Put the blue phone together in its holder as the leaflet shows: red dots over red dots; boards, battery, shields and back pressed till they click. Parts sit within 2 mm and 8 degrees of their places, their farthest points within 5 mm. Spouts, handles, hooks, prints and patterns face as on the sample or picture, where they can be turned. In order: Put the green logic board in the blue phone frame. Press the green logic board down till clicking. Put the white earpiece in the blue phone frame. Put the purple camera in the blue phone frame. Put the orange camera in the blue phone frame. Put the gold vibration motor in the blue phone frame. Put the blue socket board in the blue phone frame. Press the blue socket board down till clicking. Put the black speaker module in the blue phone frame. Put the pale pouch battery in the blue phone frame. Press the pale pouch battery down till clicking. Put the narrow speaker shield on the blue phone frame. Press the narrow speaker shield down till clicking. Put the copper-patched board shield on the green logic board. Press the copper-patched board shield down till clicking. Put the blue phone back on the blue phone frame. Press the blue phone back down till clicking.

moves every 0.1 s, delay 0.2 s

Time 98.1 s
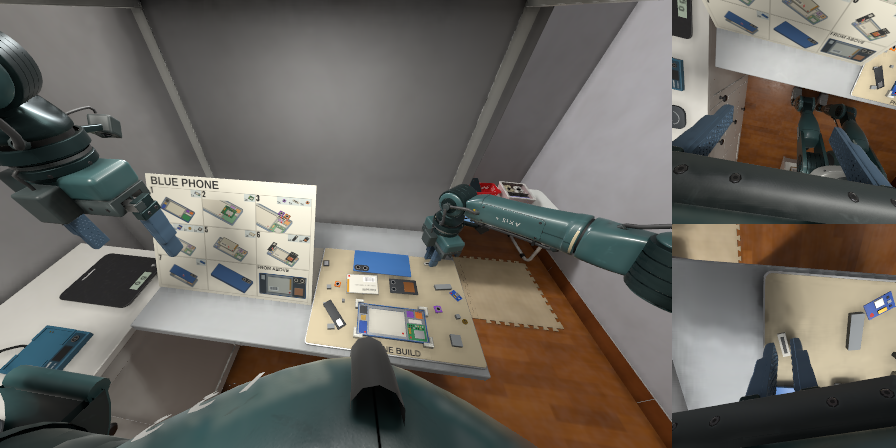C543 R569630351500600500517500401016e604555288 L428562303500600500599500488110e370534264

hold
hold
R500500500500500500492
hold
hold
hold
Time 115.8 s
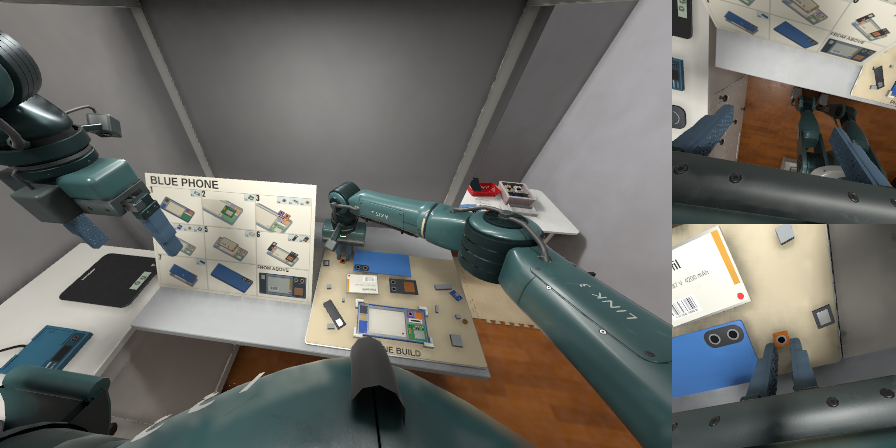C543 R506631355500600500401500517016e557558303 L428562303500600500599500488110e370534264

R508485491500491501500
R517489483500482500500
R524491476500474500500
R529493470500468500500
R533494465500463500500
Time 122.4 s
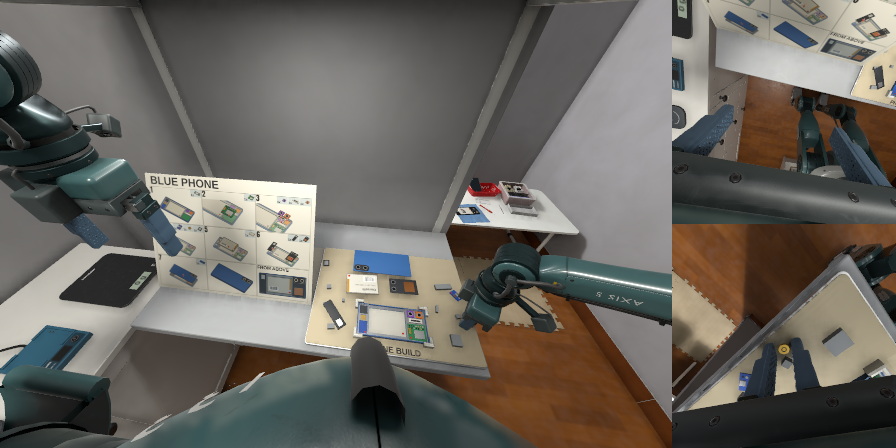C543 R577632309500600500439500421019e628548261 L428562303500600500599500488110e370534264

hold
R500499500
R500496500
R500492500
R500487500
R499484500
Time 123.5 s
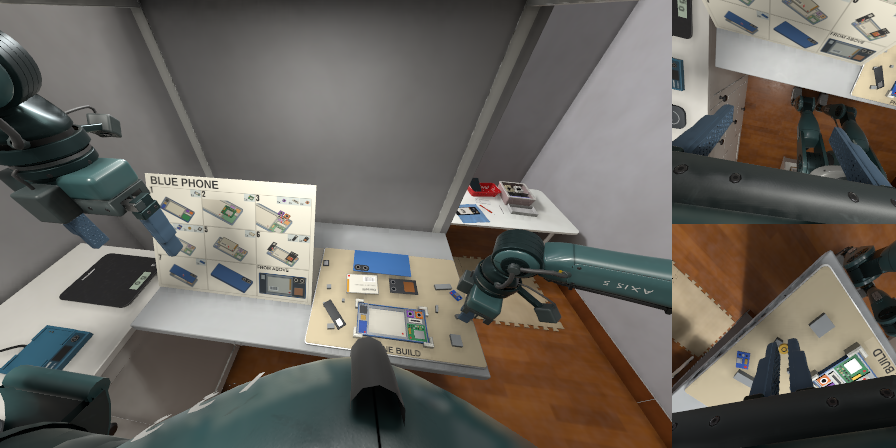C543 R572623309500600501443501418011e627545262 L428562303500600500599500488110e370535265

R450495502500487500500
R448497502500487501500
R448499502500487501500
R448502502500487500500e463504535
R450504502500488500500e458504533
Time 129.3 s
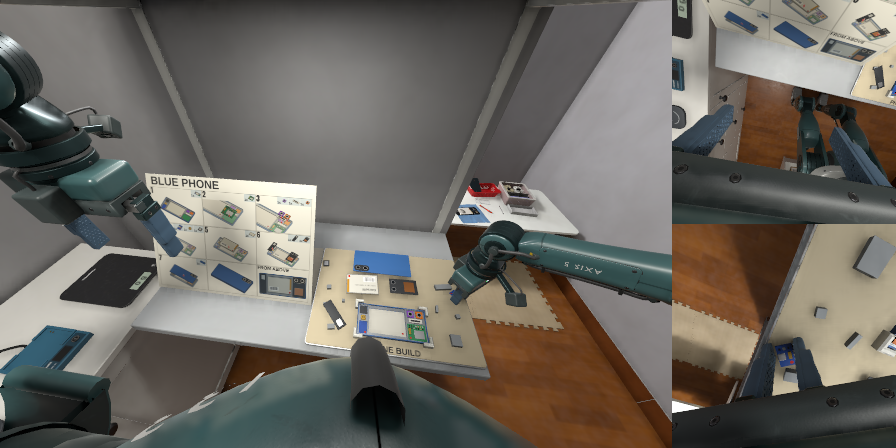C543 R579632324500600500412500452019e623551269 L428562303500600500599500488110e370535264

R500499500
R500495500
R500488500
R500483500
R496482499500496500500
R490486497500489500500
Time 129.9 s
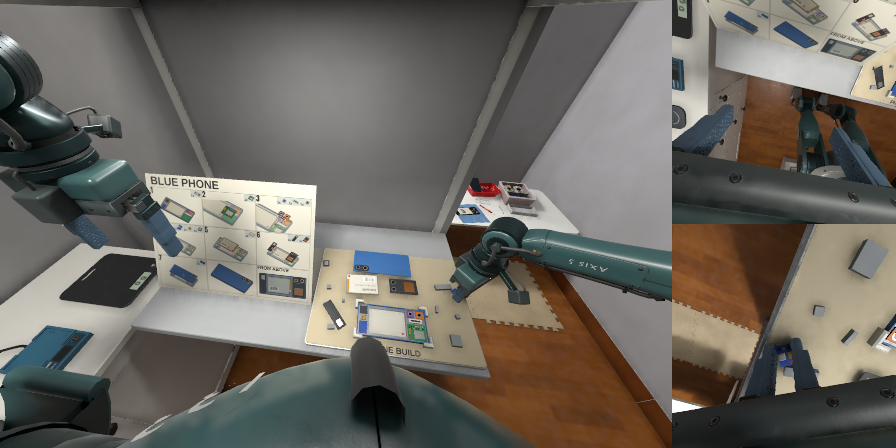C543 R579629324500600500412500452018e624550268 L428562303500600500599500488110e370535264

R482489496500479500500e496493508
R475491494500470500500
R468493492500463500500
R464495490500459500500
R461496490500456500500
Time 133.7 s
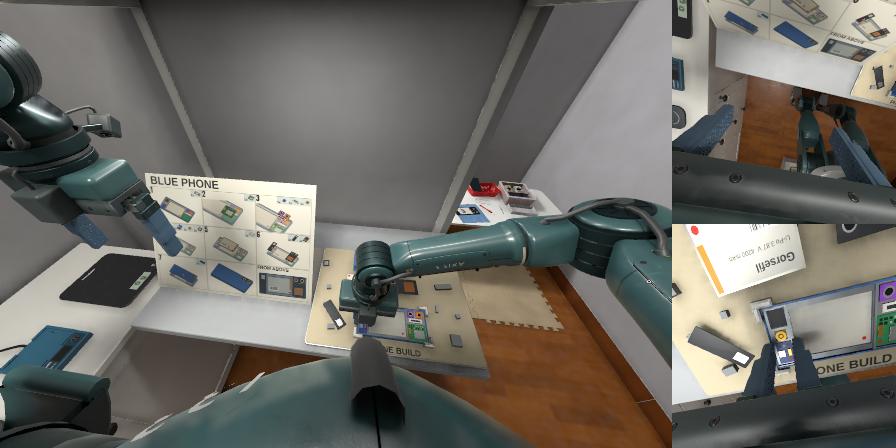C543 R516630308499600500599501487017e587550299 L428562303500600500599500488110e370534264

R499500494
hold
R500503500
R500505500
R500507500
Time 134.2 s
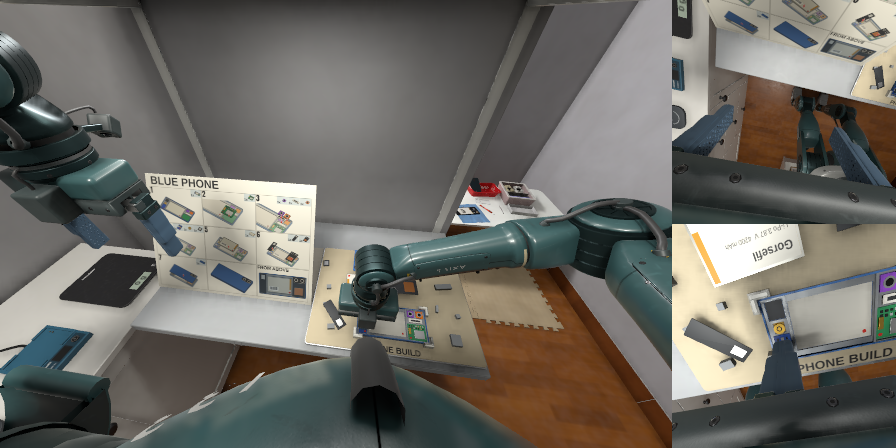C543 R516630305499600500599500487000e587550299 L428562303500600500599500488110e370534264

R500508500
R500510500
R500511500
R500512500
hold
hold
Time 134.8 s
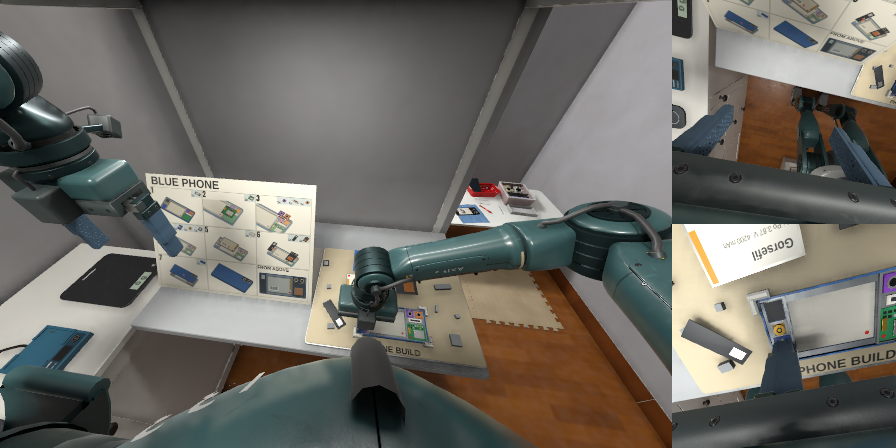C543 R516631306500600500599501487000e587551299 L428562303500600500599500488110e370535265

R500503500
R500495500
R500489500
R500486501501500501523
R502487506501500503500
R503488512500500505500
R501488521501500508500
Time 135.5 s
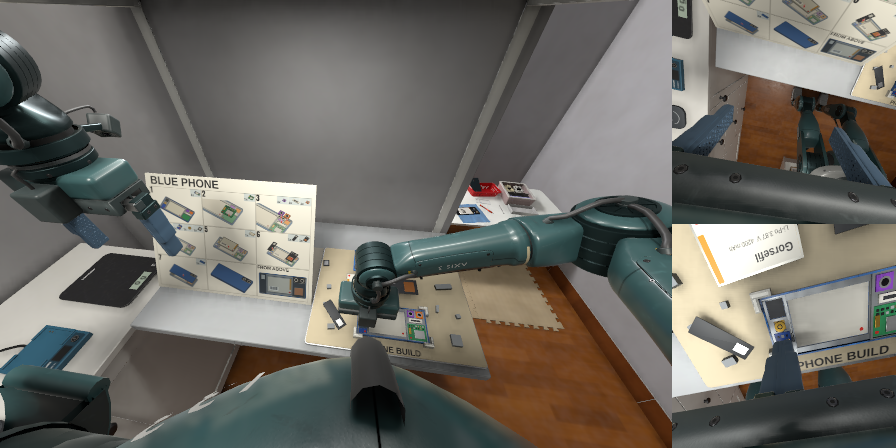C543 R516627306499600500599501487000e588549299 L428561303500600500599500488110e370534265

R497490528502500511500
R492492533502500513500
R488494537502500515500
R484496540502500515500
R480498540502500515500
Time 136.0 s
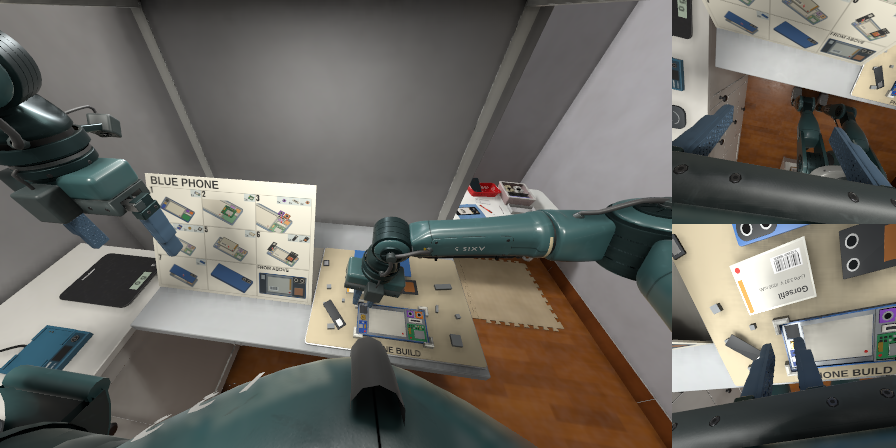C543 R515621317483598503598517487023e594548296 L428562303500600500599500488110e370534265

R475500540502500515500
R473503539502500515500
R471505537502500514500
R470507533502500513500
R473509526502500510500
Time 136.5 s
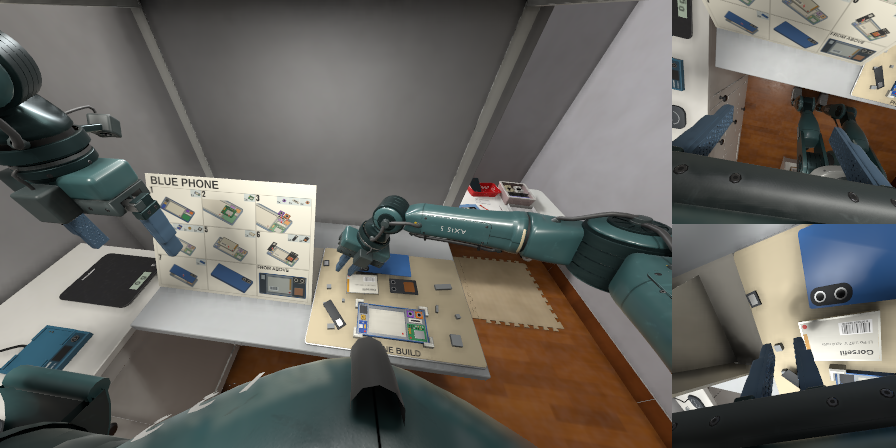C543 R504620339457590506589544488023e590556296 L428562303500600500599500488110e370534264

R477510519502500507500
R486507510
hold
R500500500
hold
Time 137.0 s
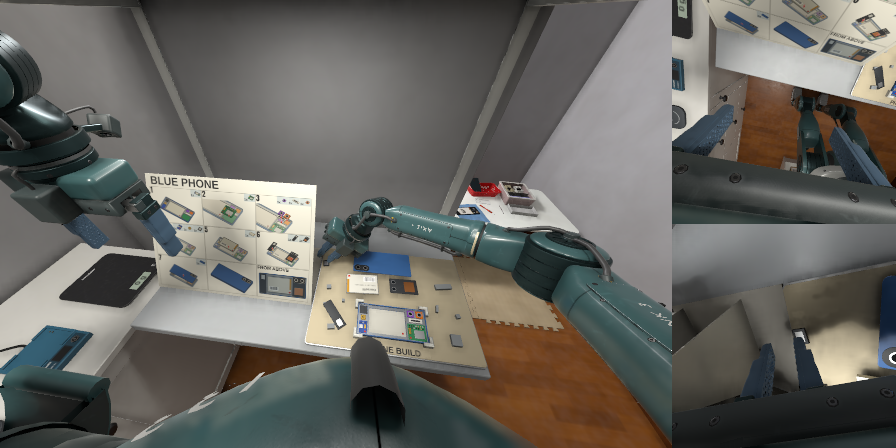C543 R492625351443582508581558490023e578565298 L428562303500600500599500488110e371534264

R500501500
R497505500
R494509501
R494510501
R496508500
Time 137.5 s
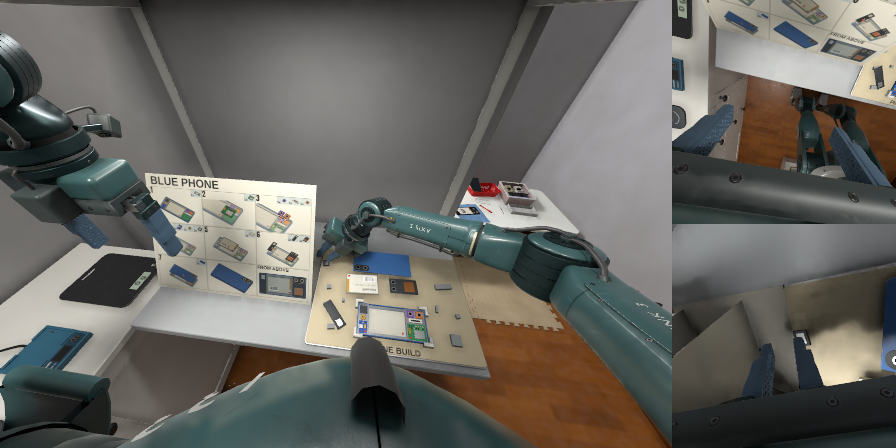C543 R491625352443582508581558490023e577565298 L428562303500600500599500488110e370534264

R502504501
R507503502
R512503503
R516503504
R519503504
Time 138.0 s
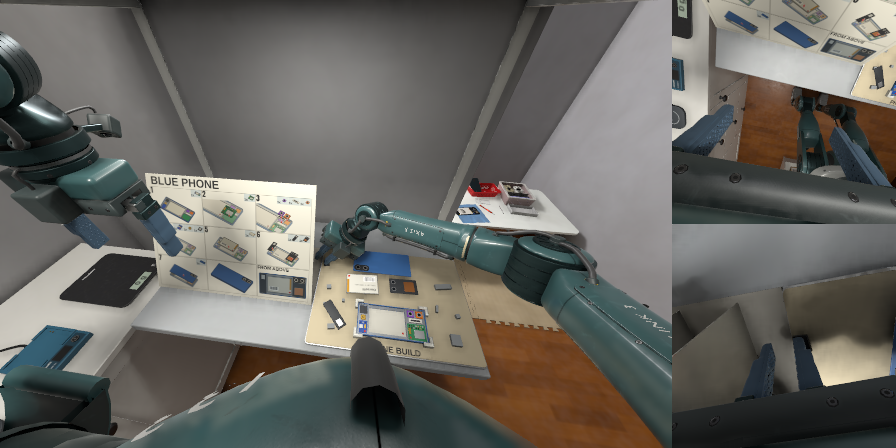C543 R491628352443582508581558490023e576567298 L428562303500600500599500488110e371534265

R520503504
R520503504
R518503504
R514503504
R510502502
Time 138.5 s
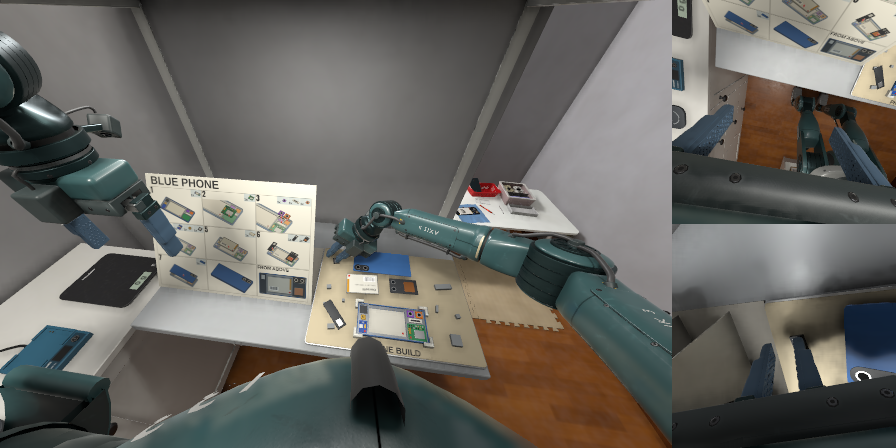C543 R499628354443581508581558490023e581567297 L428562303500600500599500488110e371534265

R507498501
R504494500
R501492499500499496500
R501493499500498492500
R502495498500497486500
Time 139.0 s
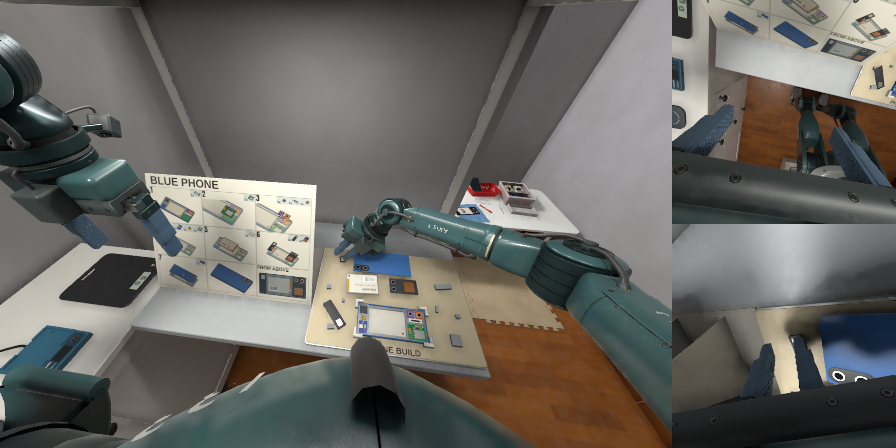C543 R504627355443582508581558489023e584566296 L428562303500600500599500488110e370534264

R504499497500496482500
R504501496499495479500
R505503495499495477500
R505503496499495478500
R504504497498495480500
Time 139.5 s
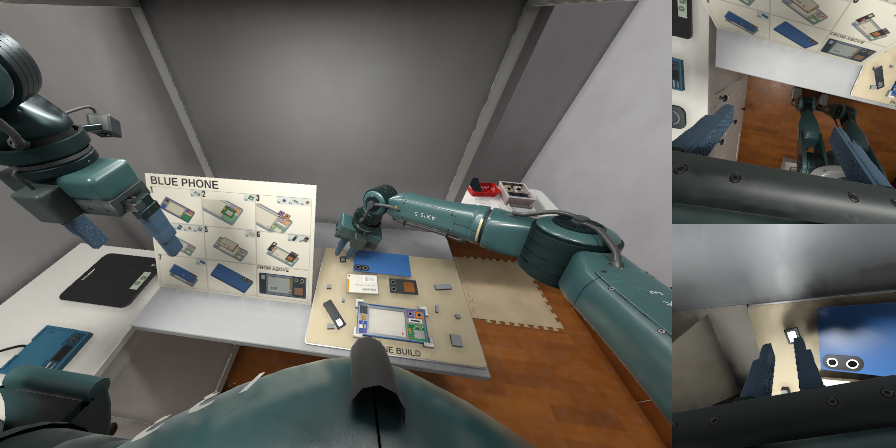C543 R505625354466594505594534495023e577557301 L428562303500600500599500488110e370534264

R503504497498496485500
R502505498499497489500
R502503499500498494500
hold
hold
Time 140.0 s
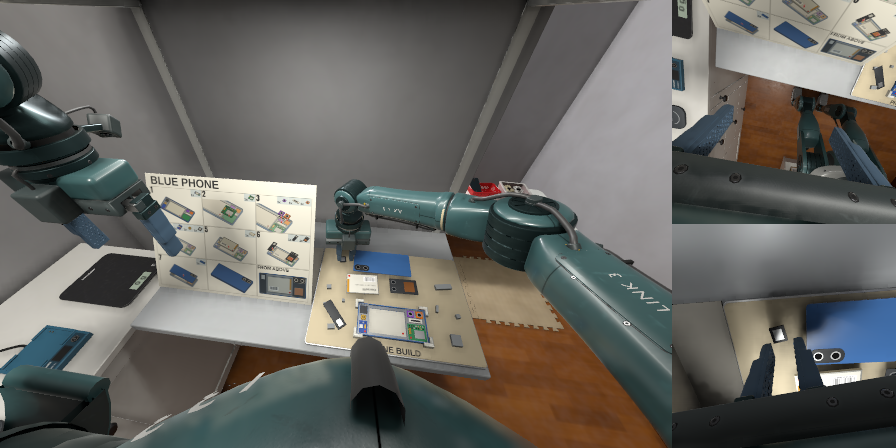C543 R507627352497600501600503502023e563553304 L428562303500600500599500488110e371534264

hold
R497502500499498500500
R495505501499497500500
R496507500500497500500
R499508500
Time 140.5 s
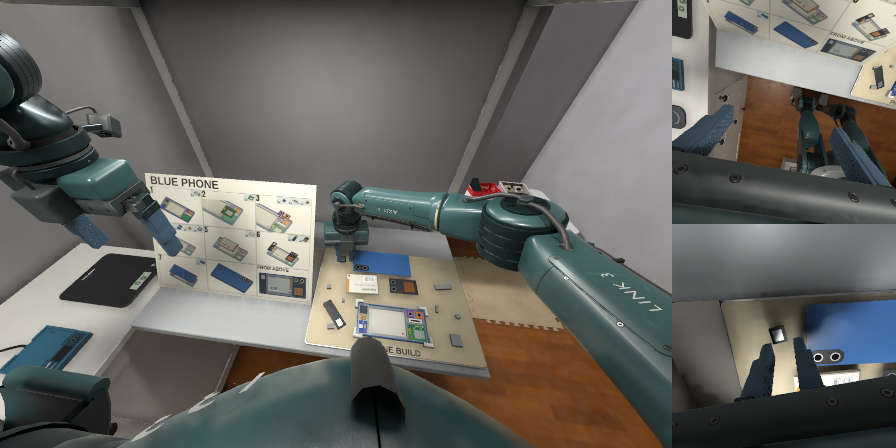C543 R506628352499600500600501505023e562553304 L428562303500600500599500488110e370534264

R500507500
R500505500
R500503500
hold
hold
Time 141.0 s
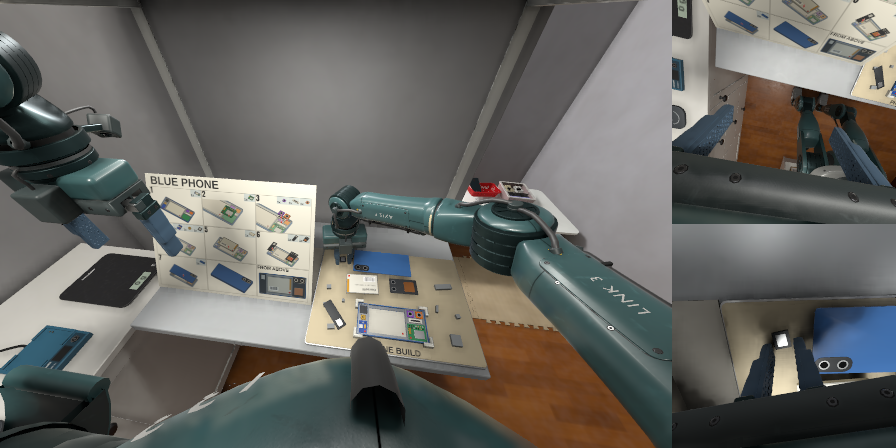C543 R506632352499600500600501507023e560555304 L428562303500600500599500488110e370534264

hold
R500500500500500500492
hold
hold
hold
R500497500
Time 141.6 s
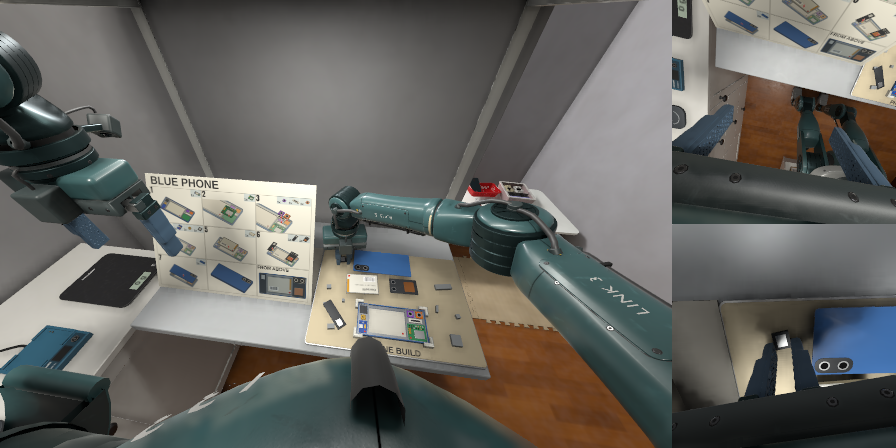C543 R506632352499600500600501507018e560555304 L428562303500600500599500488110e370534264

R500494500
R500489500
R500486500
R501484495500501500500
R504485487500502500500e516486501
R507487476500504500500
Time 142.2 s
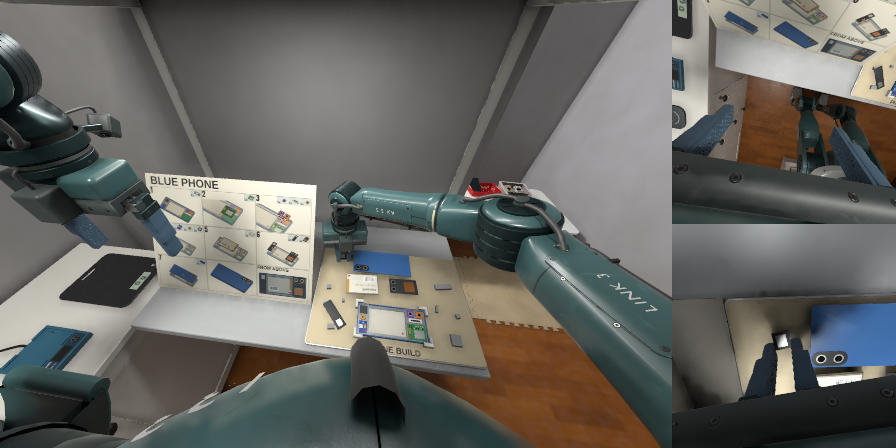C543 R506628352499600500600501507018e561553304 L428562303500600500599500488110e370534264

R510490466500505500500
R513494457499506500500
R515497451499507500500
R514501450499508500500
R513505452500507500500
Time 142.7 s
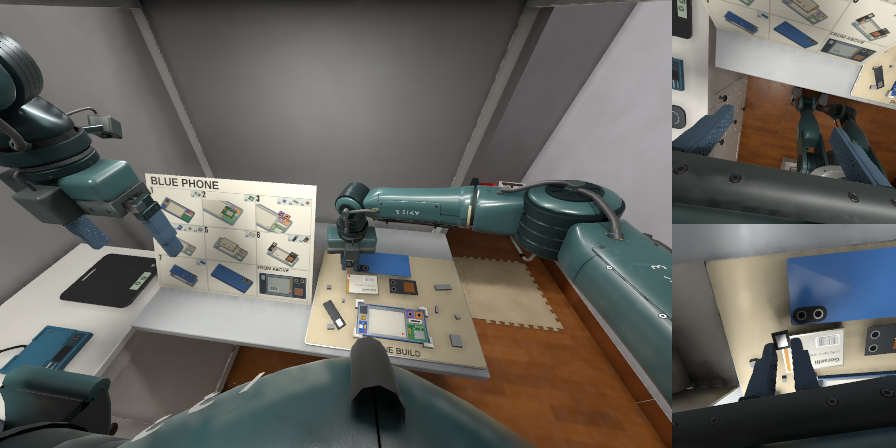C543 R510622338499600501600501499018e574547303 L428562303500600500599500488110e370535264

R511509461500506500500
R509512470499504500500
R506512481499503500500
R502511492
R500509498
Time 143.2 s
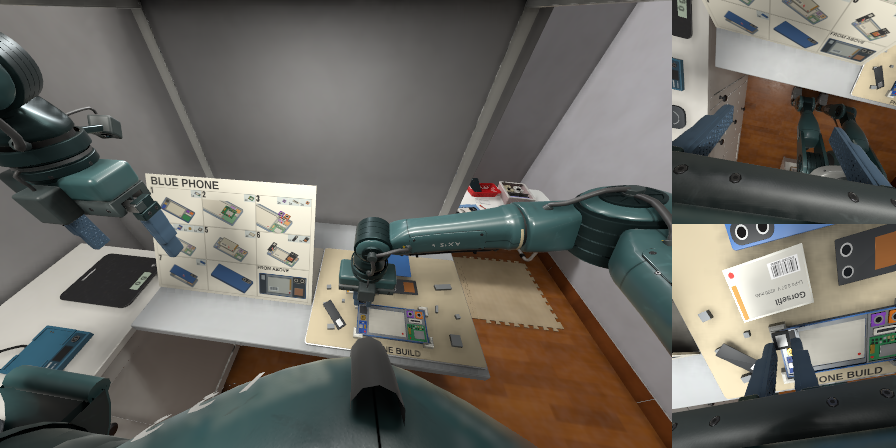C543 R517625315499600501599501488018e587547300 L428562303500600500599500488110e370535264

R500506501
R500503501
hold
hold
hold
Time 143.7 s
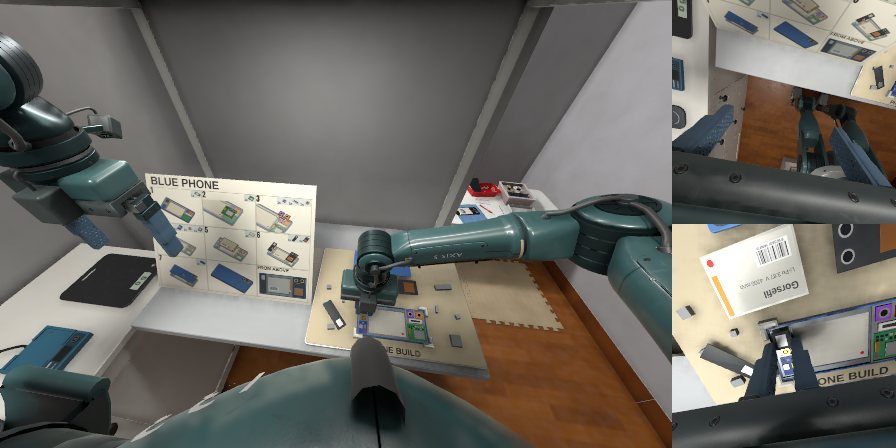C543 R517629313499600500599501486018e587549299 L428562303500600500599500488110e370535264

R500501500
hold
R500503500
R500503500
R500503500
R500502500
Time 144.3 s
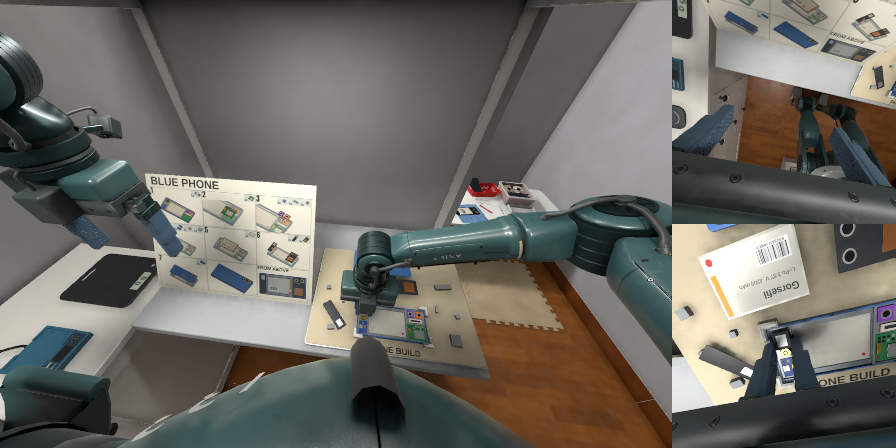C543 R517630313499600500599501486018e587549299 L428562303500600500599500488110e370535264

hold
hold
hold
R500500500500500500509
hold
hold
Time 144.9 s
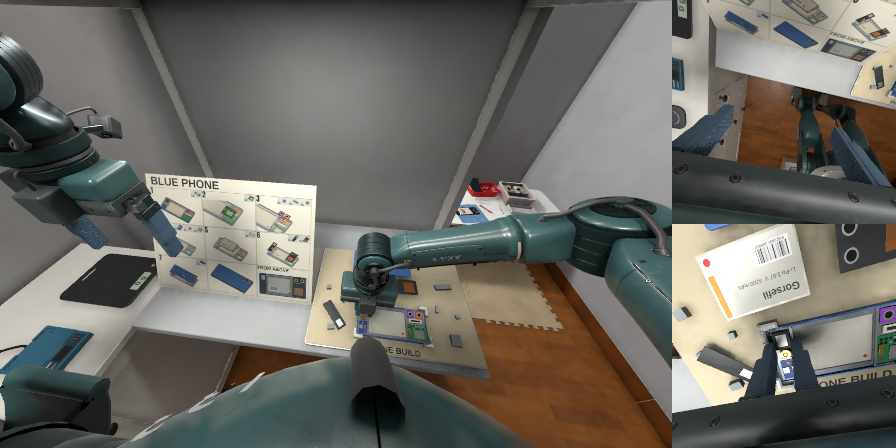C543 R517630313499600500599501486018e587550299 L428562303500600500599500488110e370535264

hold
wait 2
R500498500
R500495500
R500492500
R500490501500500500540
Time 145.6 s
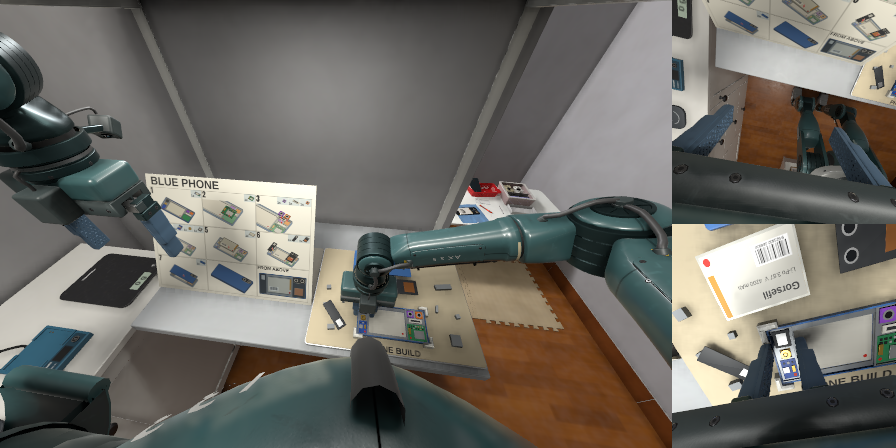C543 R517630313499600500599501486027e587550299 L428562303500600500599500488110e370535264

R500490506500499500540
R501492513500498500540
R501495521500498500540
R501497527500497500540
R501499530500497500500
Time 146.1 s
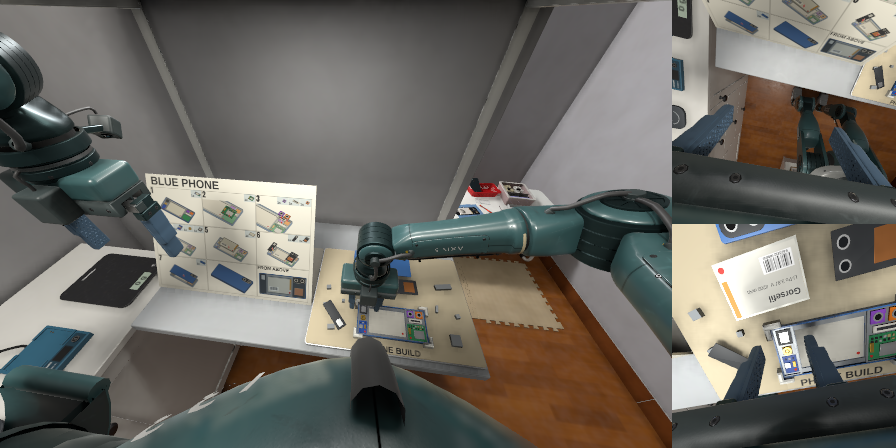C543 R517625316499600500599501488051e587547299 L428562303500600500599500488110e370535264

R501502530500497500500
R501505524500497500500
R500507517
R500506509
R500504503
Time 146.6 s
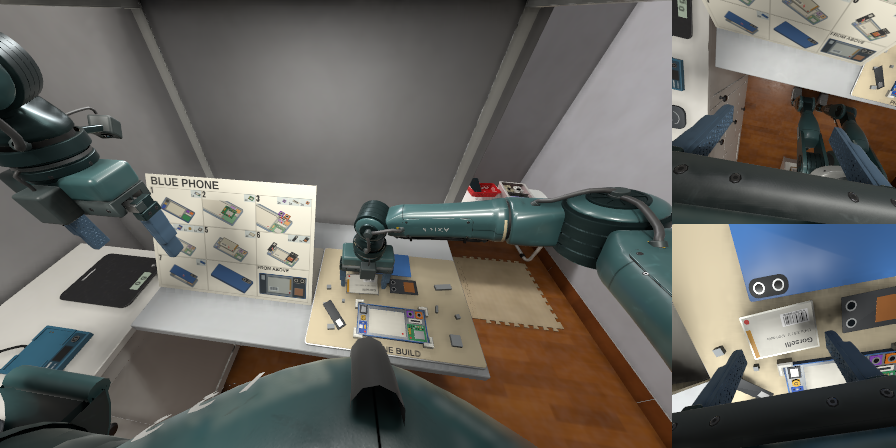C543 R518626330499600500600501493091e583548301 L428562303500600500599500488110e370535264

hold
hold
hold
R501503500
R501506500
R500507500
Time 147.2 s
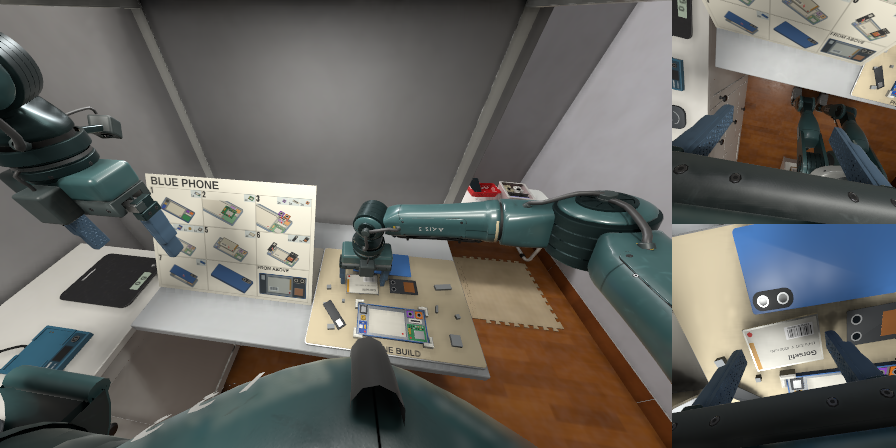C543 R518627333499600500600501494091e582549301 L428562303500600500599500488110e370535264

hold
R500502500
hold
R500500500
hold
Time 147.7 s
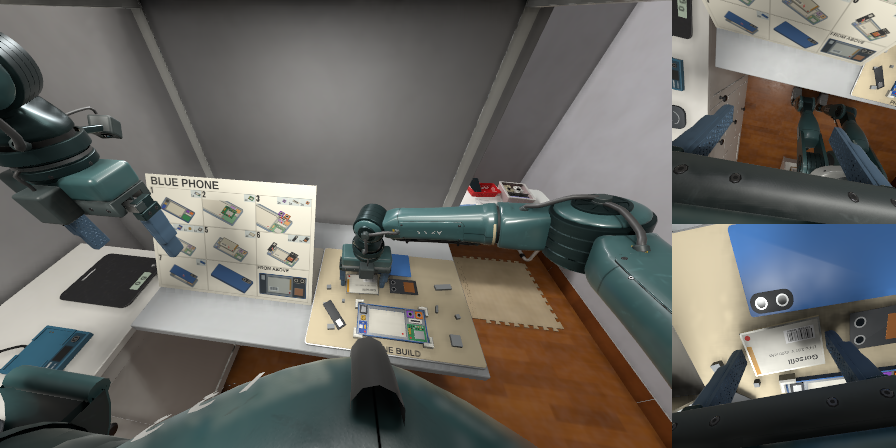C543 R518630333499600500600501494091e582550301 L428562303500600500599500488110e370535264

hold
hold
R500500500500500500490
hold
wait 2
R500499500
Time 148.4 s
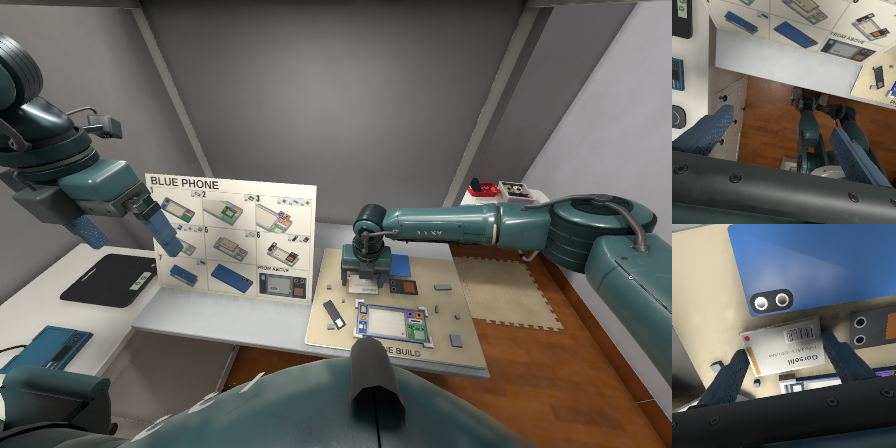C543 R518630333499600500600501494084e582550301 L428562303500600500599500488110e370535264

R500496500
R500493500
R500490500
R501490499500504500500
R502492497500511500500
R503494494500520500500e505494499
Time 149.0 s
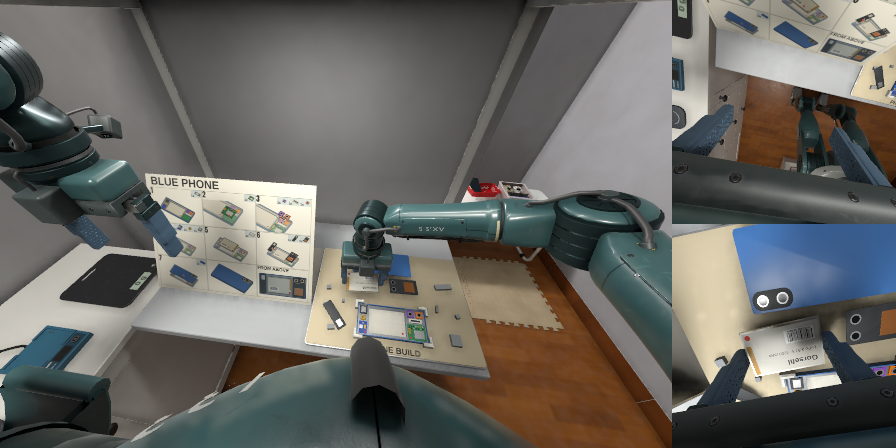C543 R518627333499600500600501493084e582549301 L428562303500600500599500488110e370535264

R504495492500529500500e505495499
R505496490500537500500e507497498
R506497489500543500500
R507497488500545500500
R506497488499546500500
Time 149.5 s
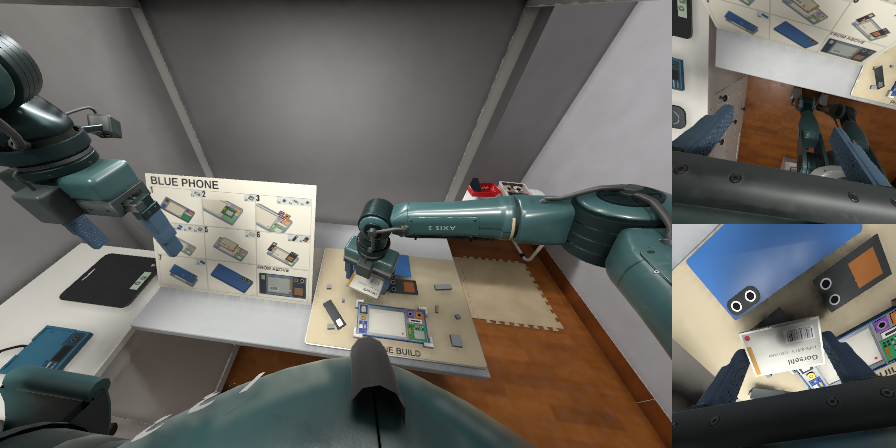C543 R520624329499600501584501446084e585546300 L428562303500600500599500488110e370534264

R506498488499546500500
R506499488500546500500
R507500487500546500500
R506500487500546500500
R506500488500547500500e507502496
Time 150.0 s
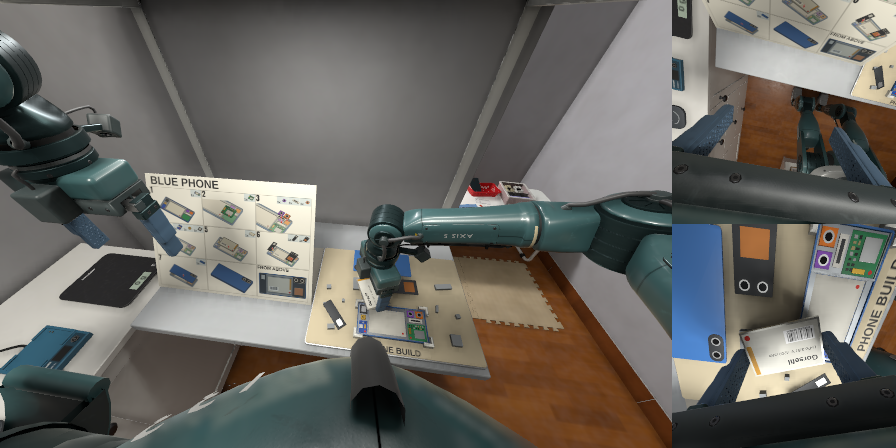C543 R523622322499600500515501401084e591547298 L428562303500600500599500488110e370534264

R506500488500547500500e507501496
R507501488500546500500
R507502488499546500500
R506502488499546500500
R506502488500546500500
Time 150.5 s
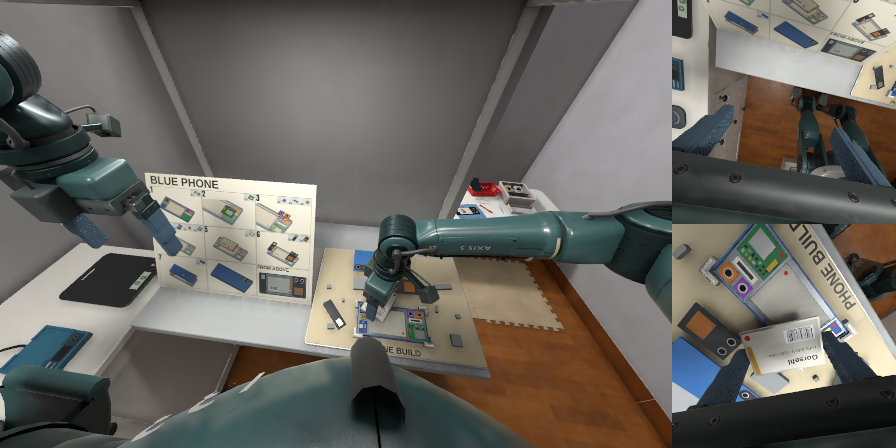C543 R527623316500600500435500424084e596548295 L428561303500600500599500488110e370534265

R506503488500544499500
R506504489500541499500
R504504491500534500500e505506495
R503505494500526500500e503503497
R502507496500516500500
